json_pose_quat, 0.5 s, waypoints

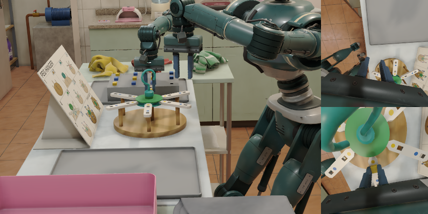R 436 -232 114, 0 1 -100, 94 -33 0, 17. L 441 123 258, 0 0 -100, 80 -60 0, 30. Base. Camera 1038 1613 697, -31 -89 -32, -94 34 -3
{"right": {"position": [0.436, -0.232, 0.114], "rotation": [0.002, -0.815, -0.580, -0.003], "gripper": 0.017}, "left": {"position": [0.441, 0.123, 0.258], "rotation": [0.000, -0.896, -0.445, 0.000], "gripper": 0.030}, "base": [0.000, 0.000, 0.000]}

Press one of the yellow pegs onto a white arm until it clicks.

{"right": {"position": [0.436, -0.232, 0.118], "rotation": [0.004, -0.815, -0.580, -0.004], "gripper": 0.000}, "left": {"position": [0.441, 0.123, 0.259], "rotation": [0.000, -0.896, -0.444, 0.000]}}
